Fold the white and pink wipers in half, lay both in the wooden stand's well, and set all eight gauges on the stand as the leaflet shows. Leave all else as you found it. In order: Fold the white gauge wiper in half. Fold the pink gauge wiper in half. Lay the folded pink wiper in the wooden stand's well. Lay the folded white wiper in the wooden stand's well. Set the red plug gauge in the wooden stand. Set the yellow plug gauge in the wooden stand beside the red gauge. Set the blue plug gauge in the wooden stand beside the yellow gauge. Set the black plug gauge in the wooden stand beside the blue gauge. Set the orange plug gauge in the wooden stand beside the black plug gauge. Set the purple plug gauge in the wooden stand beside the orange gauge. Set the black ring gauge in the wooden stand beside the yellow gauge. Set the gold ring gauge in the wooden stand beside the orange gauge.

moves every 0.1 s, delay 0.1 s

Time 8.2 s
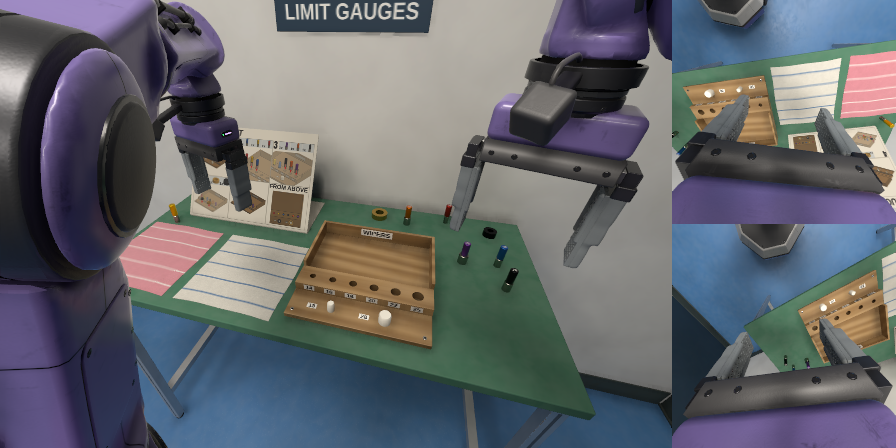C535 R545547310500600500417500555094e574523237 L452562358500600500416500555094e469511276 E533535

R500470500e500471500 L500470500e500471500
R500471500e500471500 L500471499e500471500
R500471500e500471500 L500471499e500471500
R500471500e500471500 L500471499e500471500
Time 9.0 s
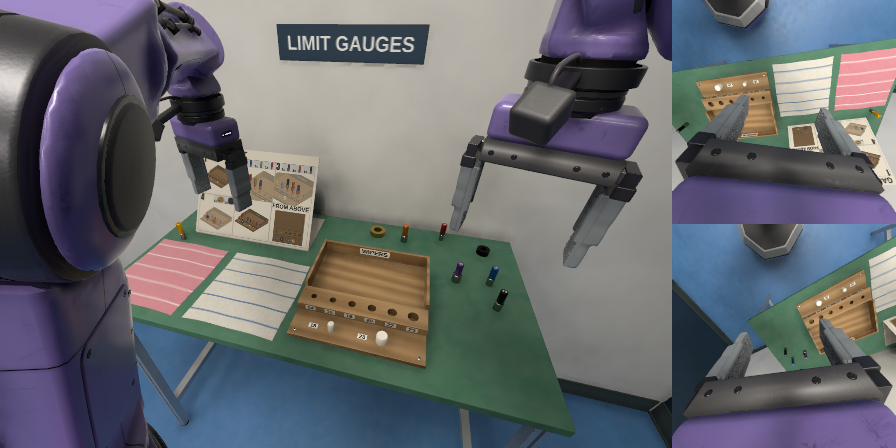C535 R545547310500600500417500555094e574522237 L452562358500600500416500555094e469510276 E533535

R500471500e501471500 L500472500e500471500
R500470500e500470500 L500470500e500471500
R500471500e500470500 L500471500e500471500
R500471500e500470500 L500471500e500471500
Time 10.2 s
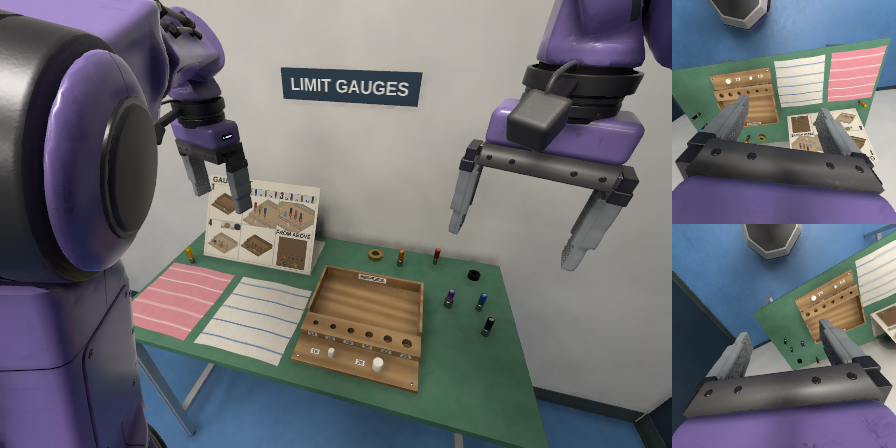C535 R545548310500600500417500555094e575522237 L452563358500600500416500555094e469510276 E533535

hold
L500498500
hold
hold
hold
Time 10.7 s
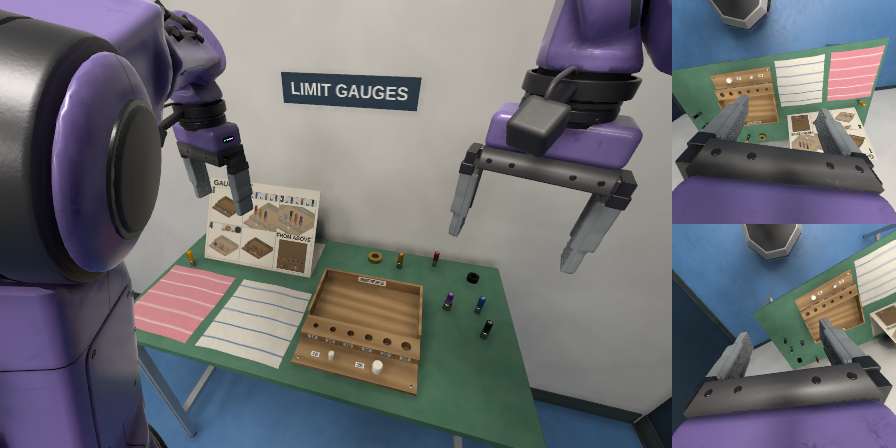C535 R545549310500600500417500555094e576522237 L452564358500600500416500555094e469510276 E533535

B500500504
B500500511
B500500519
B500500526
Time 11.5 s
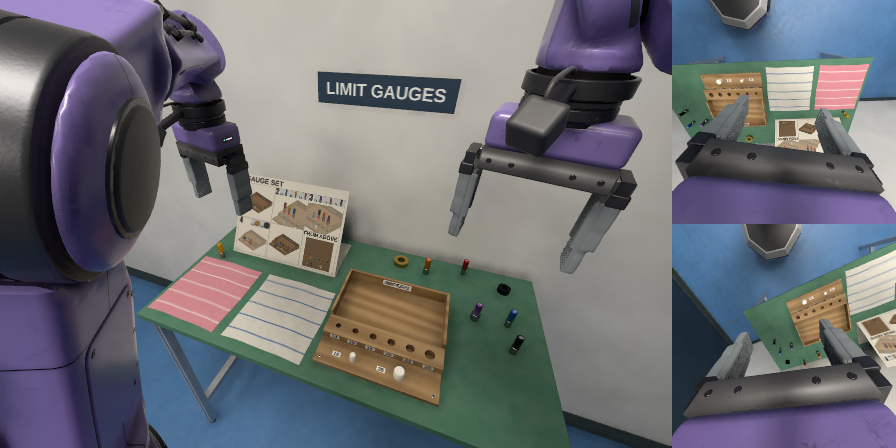C535 R545549310500600500417500555094e576522236 L452564358500600500416500555094e470510276 E533535

L499499499 B501500560
B500500566
L499500500 B500500571
R498499500 L498500499 B500500576
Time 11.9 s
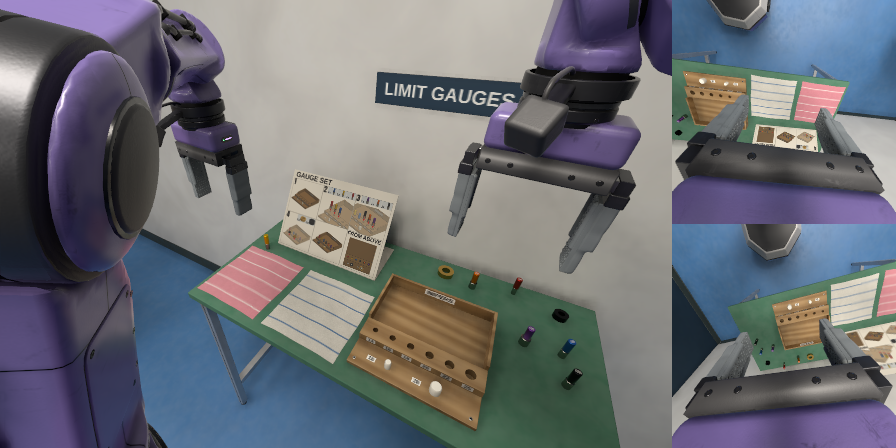C535 R545549310500600500417500555094e576522235 L452564358500600500416500555094e470510276 E533535

B501500580
B500500584
B501500586
B500500589
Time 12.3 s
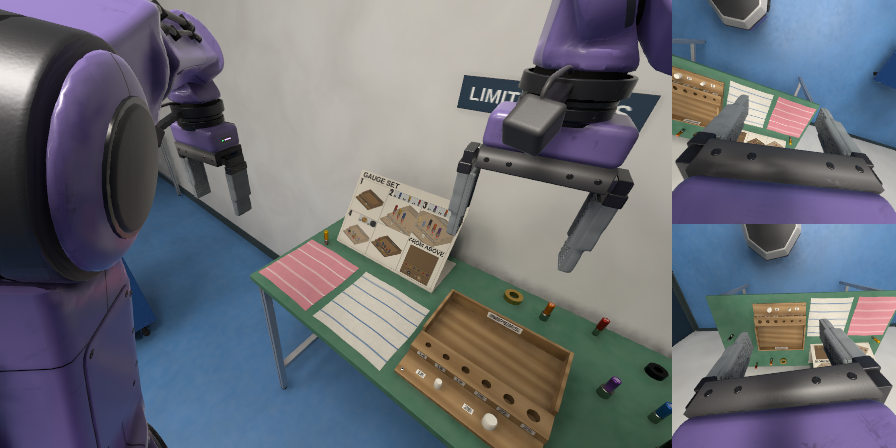C535 R545549310500600500417500555094e576522235 L452564358500600500416500555094e471510276 E533535

L499499499 B501500591
B500500592
B501500592
B500500592
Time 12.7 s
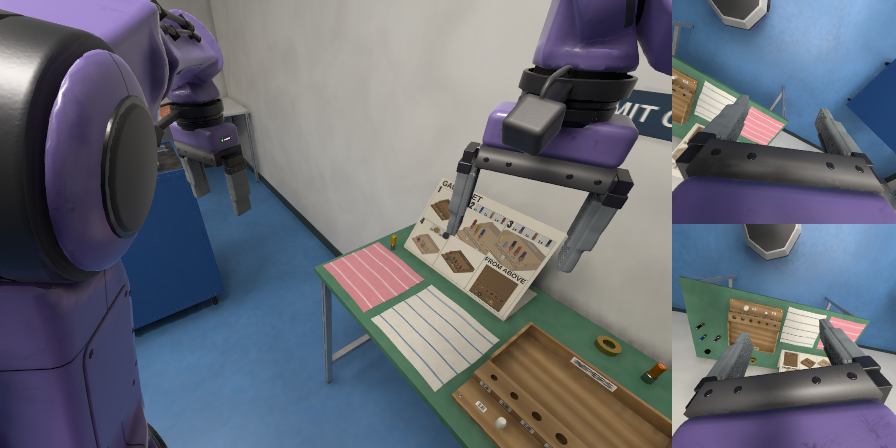C535 R545549310500600500417500555094e575522237 L452564358500600500416500555094e469510276 E533535

B500500591
B500500590
B501500588
B501500585
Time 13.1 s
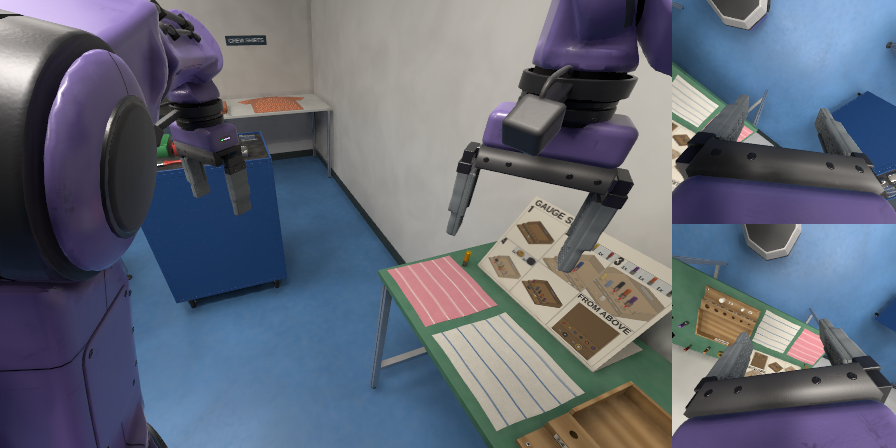C535 R545549310500600500417500555094e576522235 L452564358500600500416500555094e471510276 E533535

B500500581
B500500577
L501499499 B500500573
B501500567
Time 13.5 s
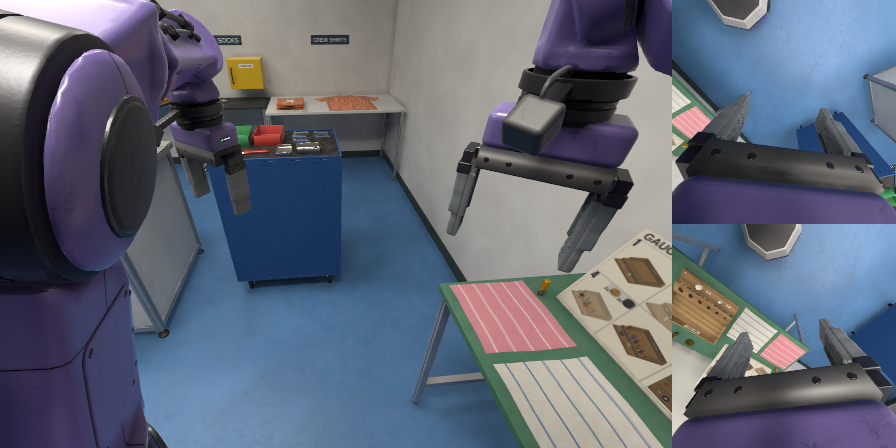C535 R545549310500600500417500555094e576522235 L452564358500600500416500555094e470510276 E533535

R501500499 B501500562
B500500556
B500500550
L501500500 B500500542
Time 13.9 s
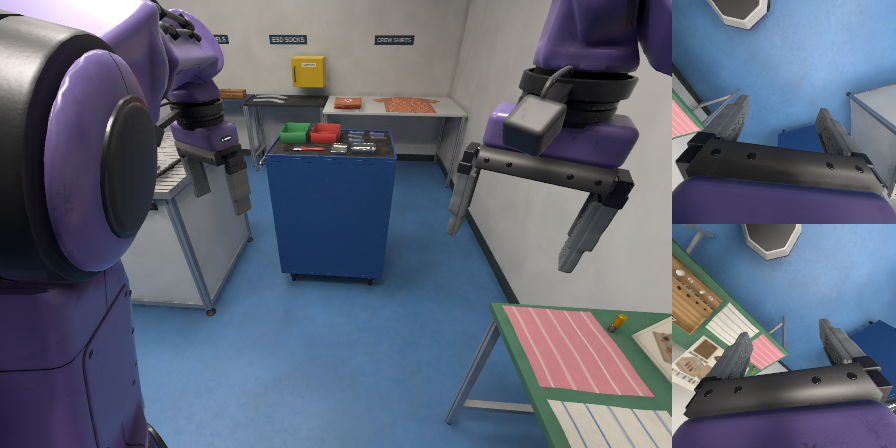C535 R545549310500600500417500555094e576522235 L452564358500600500416500555094e470510276 E533535

B500500535
B500500528
L502500500 B500500521
R502500499 B500500514
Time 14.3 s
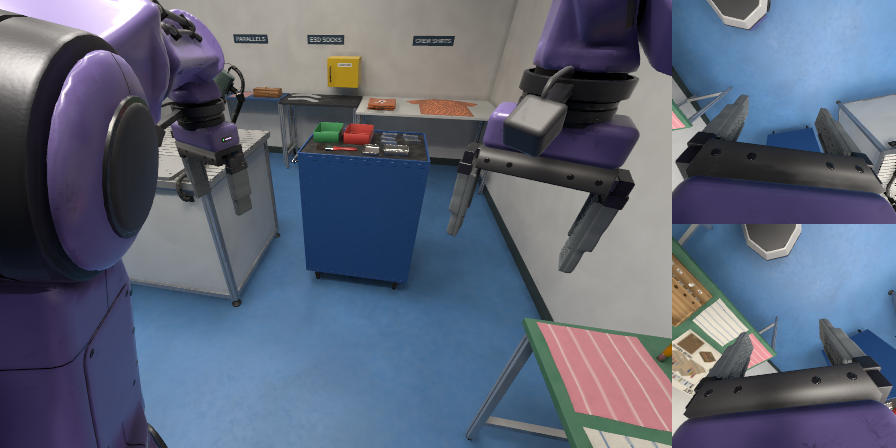C535 R545549310500600500417500555094e576522236 L452564358500600500416500555094e469510276 E533535

B501500506
B505500496
B511500484
L502500501 B520499472
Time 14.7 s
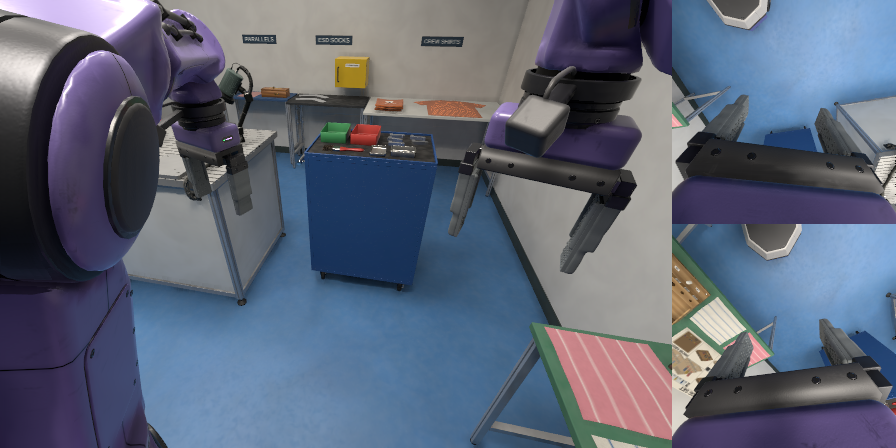C535 R545549310500600500417500555094e576522237 L452564358500600500416500555094e469510276 E533535

R504501502 L504500503 B529499461
L506501503 B537498451
B544498442
B550497433
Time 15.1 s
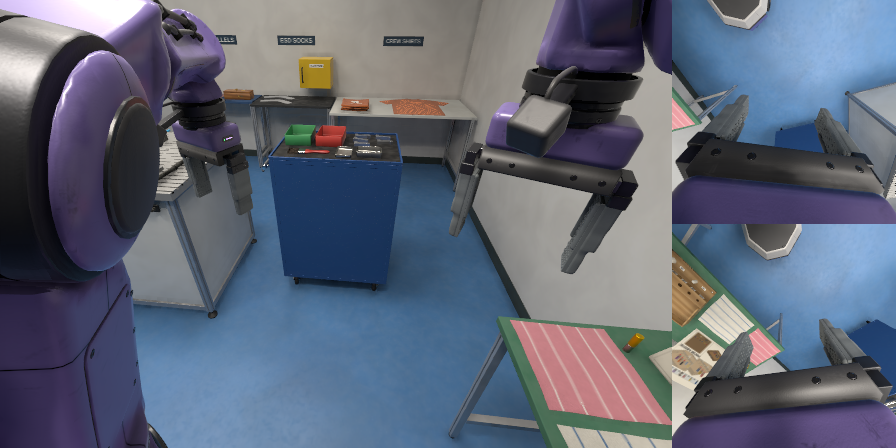C535 R545549310500600500417500555094e575522237 L453564358500600500416500555094e467510274 E533535

L503499500 B556496427
B560496420
R503500500 B563495418
B564495415
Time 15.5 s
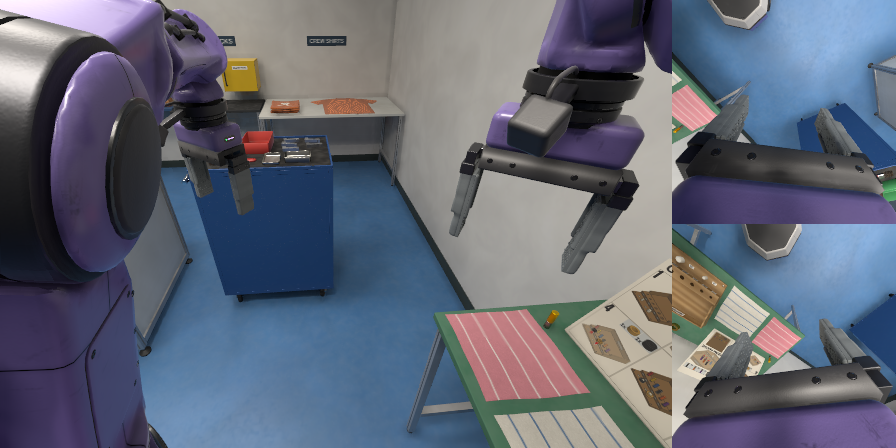C535 R545549310500600500417500555094e574522236 L453564358500600500416500555094e466510273 E533535

B565495413
R502500498 B565495415
B563495417
B560495421
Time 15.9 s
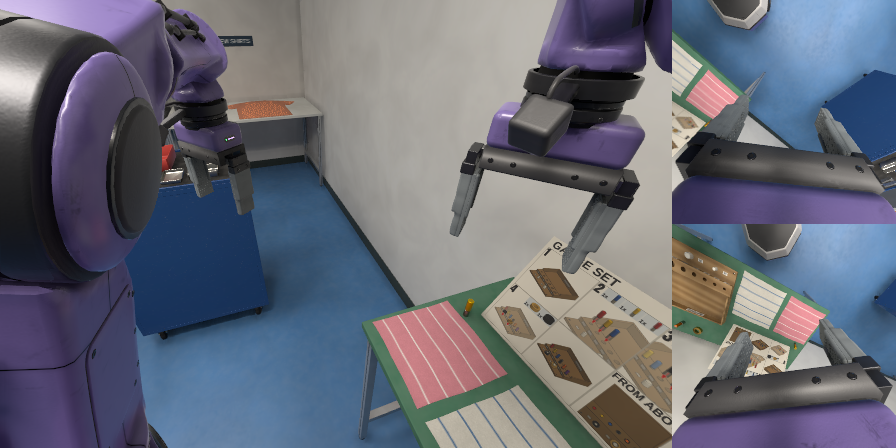C535 R545549310500600500417500555094e576522236 L453564358500600500416500555094e469510276 E533535

B555496427
B550496434
B544497443
L498499497 B537498453
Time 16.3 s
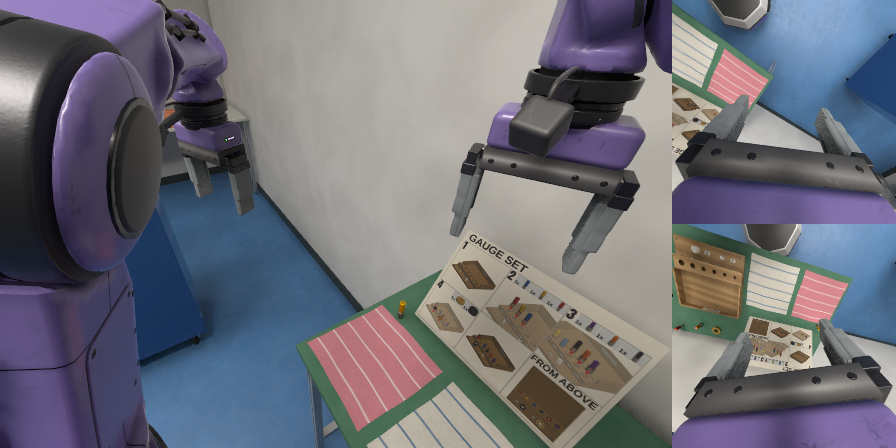C535 R545549310500600500417500555094e574522236 L453564358500600500416500555094e466510273 E533535

B529498464
R497499498 B521499473
L496499497 B512499484
R496499498 L496499497
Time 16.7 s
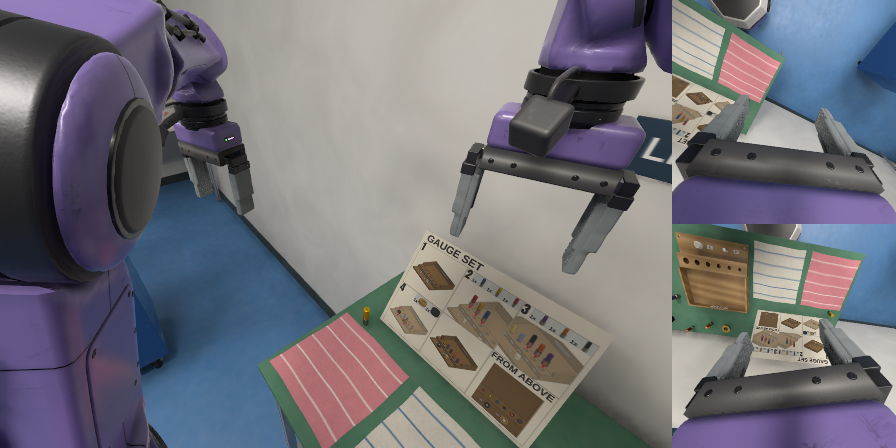C535 R545549310500600500417500555094e575522236 L453564358499600500416500555094e468510275 E533535

hold
hold
R499499499
hold
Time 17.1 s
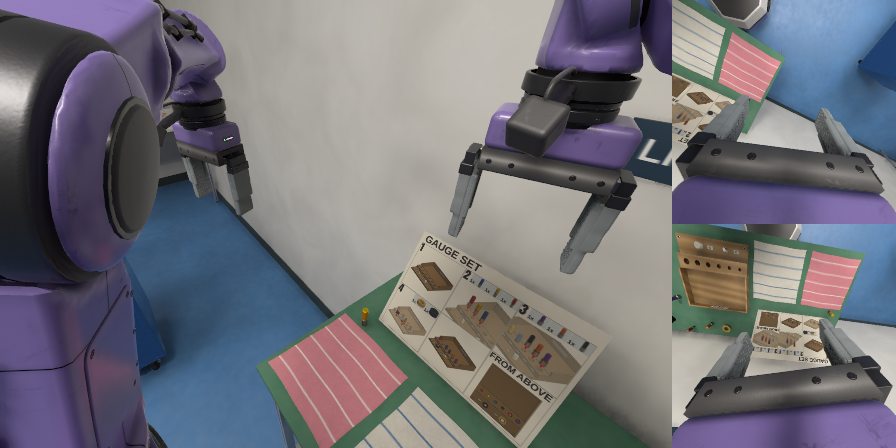C535 R545549310500600500417500555094e576522237 L452564358500600500416500555094e470510276 E533535

hold
hold
hold
hold
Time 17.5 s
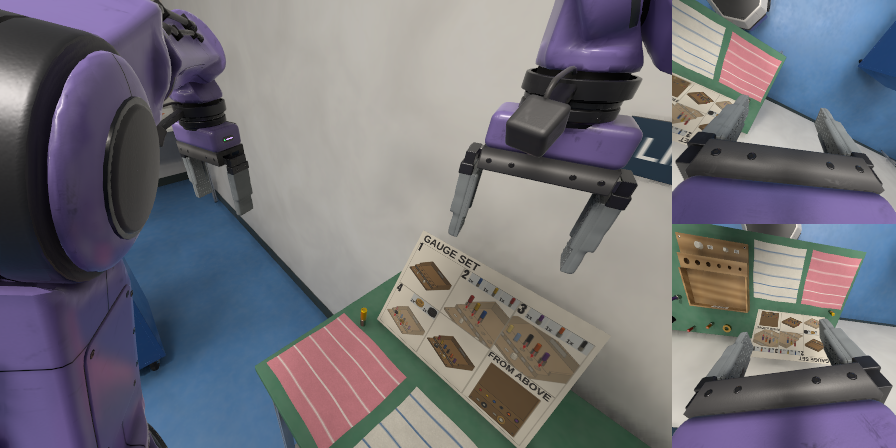C535 R545549310500600500417500555094e575522237 L452564358500600500416500555094e469510276 E533535

B500500500 E493504
E471517
E438536
E407554
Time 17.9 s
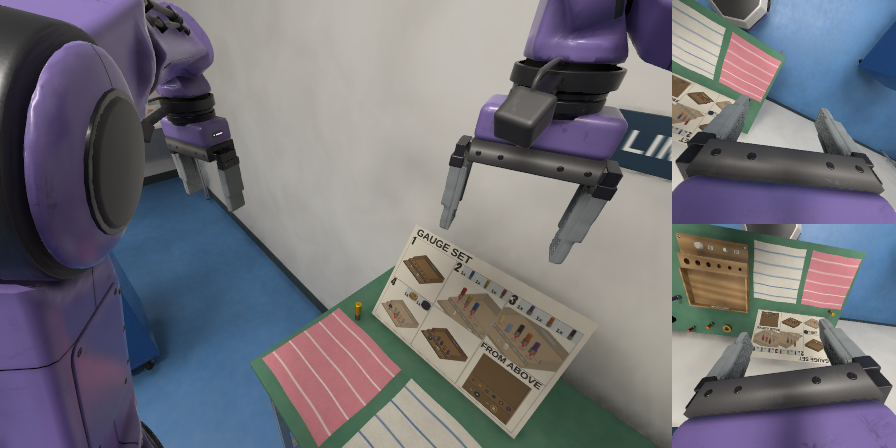C537 R541548312500600500414500551094e575521241 L446563356500600500414500551094e467509275 E530536

E390564
E394561
E420546
hold
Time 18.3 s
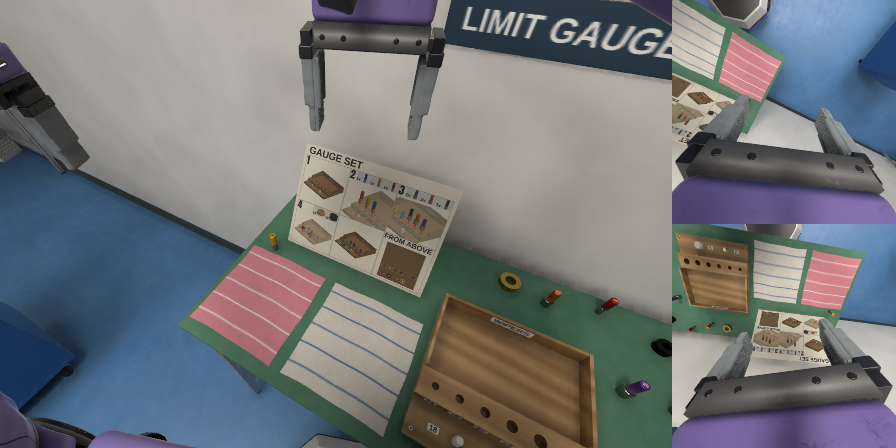C550 R503543324500600500401500512094e564516273 L399558326500600500401500512094e451504260 E507550

hold
hold
hold
hold
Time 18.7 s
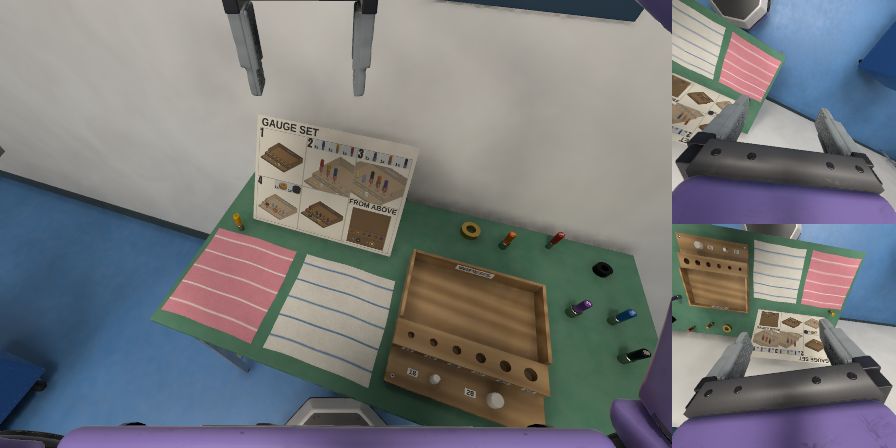C554 R493542325500600500400500501094e559515280 L389557315500600500400500500094e448503255 E500554

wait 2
B499500505
B498500519
B496500534
L498500498 B496500541
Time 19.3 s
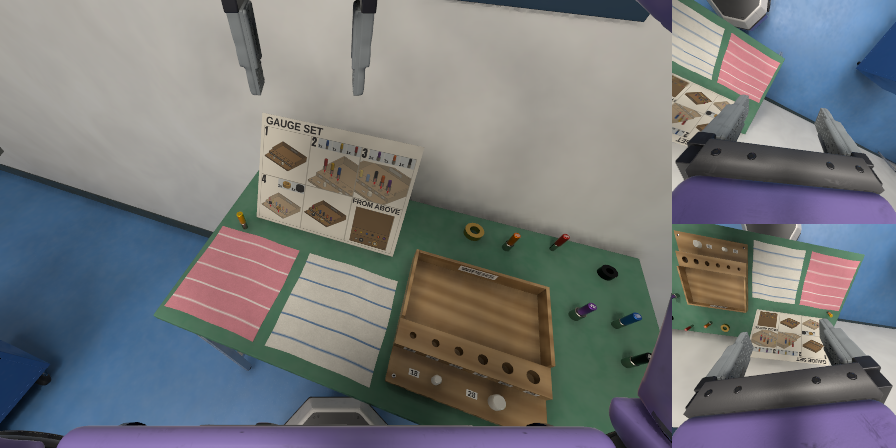C554 R493542325500600500400500501094e558515280 L389557315500600500400500500094e447503254 E500554

B496500533
hold
hold
hold
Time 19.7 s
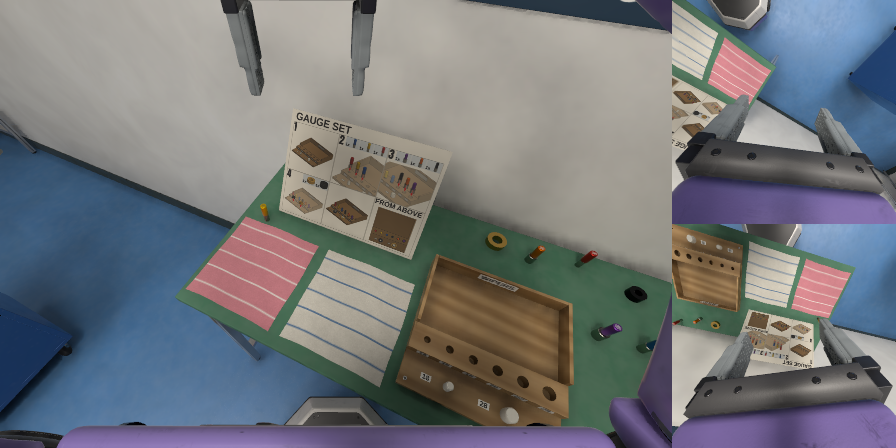C554 R493542325500600500400500501094e560515281 L389557315500600500400500500094e449503255 E500554

hold
hold
L498500499
hold
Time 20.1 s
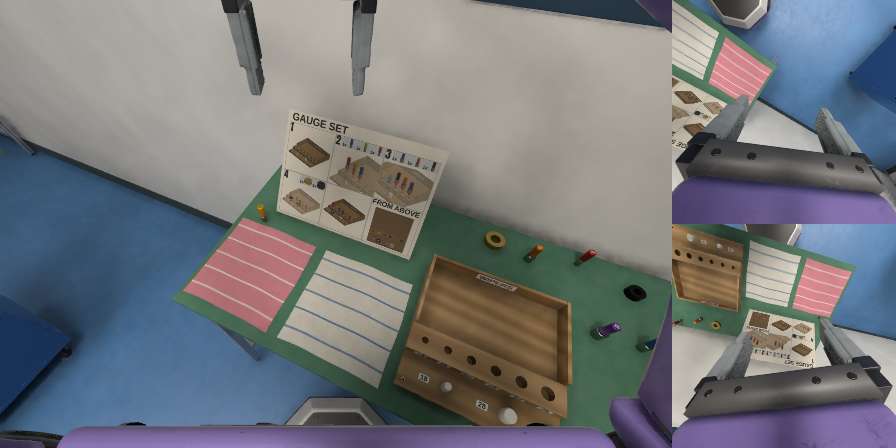C554 R493542325500600500400500501094e558515280 L389557315500600500400500500094e447503254 E500554

hold
hold
hold
hold
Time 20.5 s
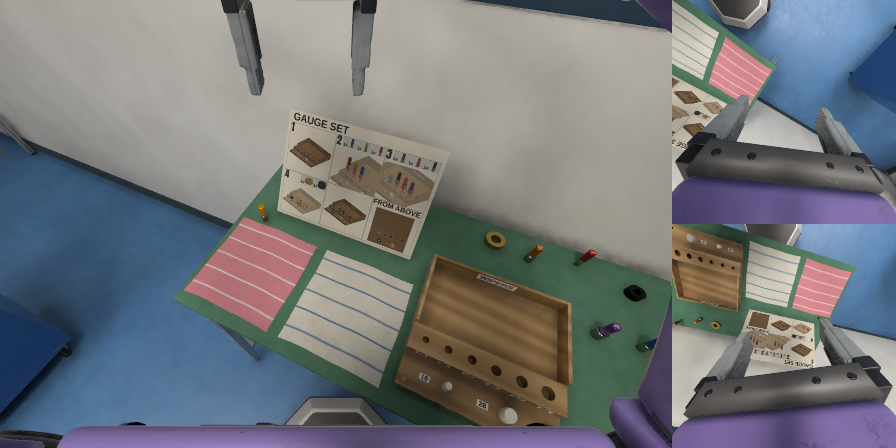C554 R493542325500600500400500501094e558515280 L389557315500600500400500500094e448503255 E500554

hold
hold
L500502500499500500500
L502510500496501500500
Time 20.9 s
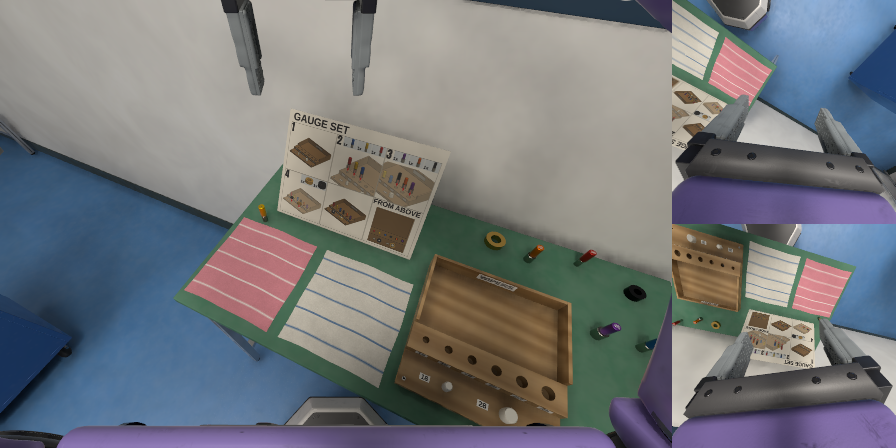C554 R493542325500600500400500501094e559515281 L389557315500600500400500500094e448503255 E500554

L504524500491504500500e494502509
L507541498484507500500e489503515
L509558496478510500500e484505521
L513573492471514500500e480508529
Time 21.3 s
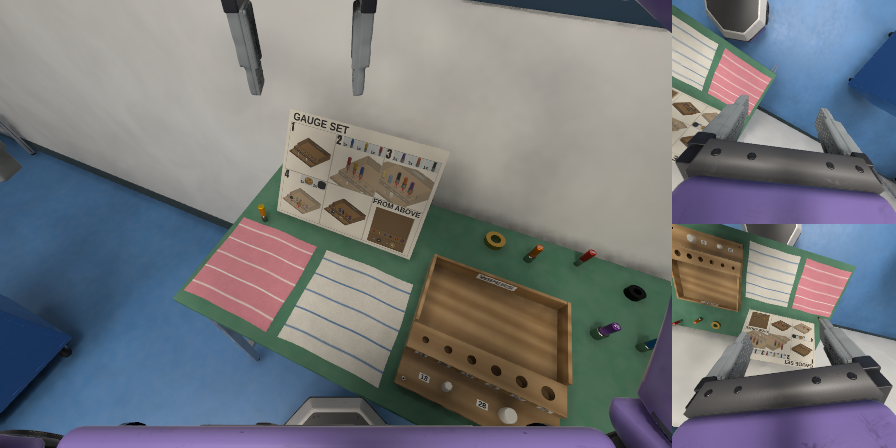C554 R493542325500600500400500501094e558515281 L389562315500600493400500503094e446503257 E500554

L517585486467519500500e476513535
L521593480463525500500e472517540
L525596475462532500500e469522543
L529597471463538499500e466527545
